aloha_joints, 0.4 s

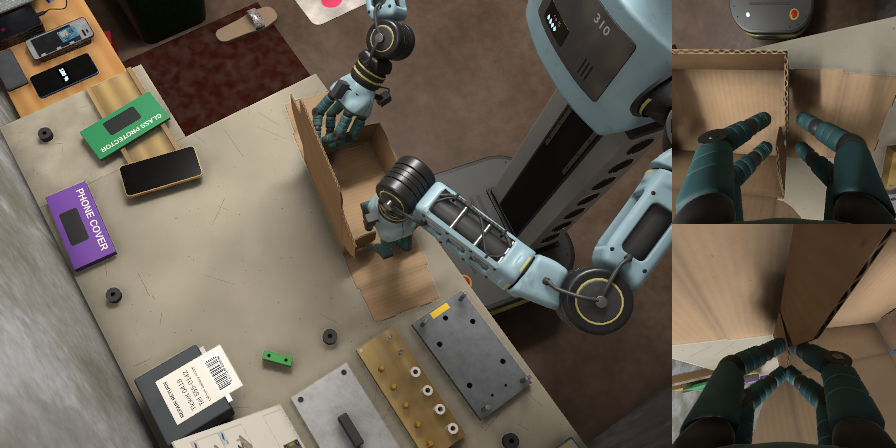R joints 92 45 -123 122 23 -48 14, 493 -94 58, 63 28 -72, -18 96 21, 0, tips 18 -4 129, 19 8 131, -19 6 131, -19 -2 129. L joints 62 37 -73 101 70 -89 -30, 460 117 51, 0 -7 -100, -1 100 -7, 25, tips 19 20 131, 19 -21 131, -19 -21 131, -19 21 131. Torso joints 703. Base. Camera 745 471 1114, -18 -35 -92, -93 35 5
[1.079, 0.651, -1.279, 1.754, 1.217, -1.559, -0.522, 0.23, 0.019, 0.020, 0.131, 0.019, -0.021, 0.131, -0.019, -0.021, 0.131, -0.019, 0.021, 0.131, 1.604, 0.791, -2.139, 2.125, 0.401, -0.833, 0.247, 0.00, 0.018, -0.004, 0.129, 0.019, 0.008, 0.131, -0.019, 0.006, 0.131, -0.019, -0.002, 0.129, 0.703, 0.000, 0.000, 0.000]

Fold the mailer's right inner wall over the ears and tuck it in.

[1.054, 0.648, -1.293, 1.734, 1.193, -1.527, -0.533, 0.10, 0.019, 0.012, 0.131, 0.019, -0.015, 0.131, -0.019, -0.016, 0.131, -0.019, 0.014, 0.131, 1.601, 0.778, -2.145, 2.105, 0.425, -0.819, 0.235, 0.00, 0.019, 0.017, 0.116, 0.017, -0.034, 0.092, -0.019, -0.033, 0.097, -0.019, 0.035, 0.096, 0.703, 0.000, 0.000, 0.000]
